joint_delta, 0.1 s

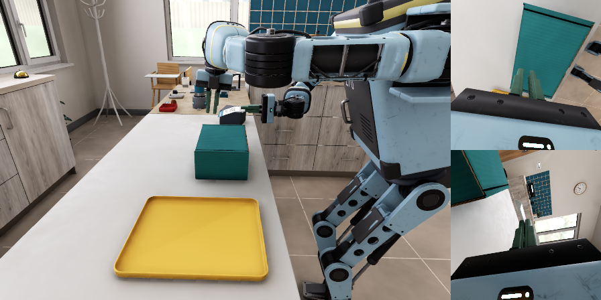R joints 55 50 -84 131 -50 -75 4, 454 -166 147, 99 12 -3, 3 0 100, 0. L joints 107 14 -84 82 81 -92 -16, 546 37 196, 11 1 -99, -99 -13 -11, 12. Torso joints 457. Base. Camera 386 850 430, 12 -90 -42, -99 -14 1

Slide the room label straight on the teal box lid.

R513408495481526464439501 L501500501501500499500500 B500500500
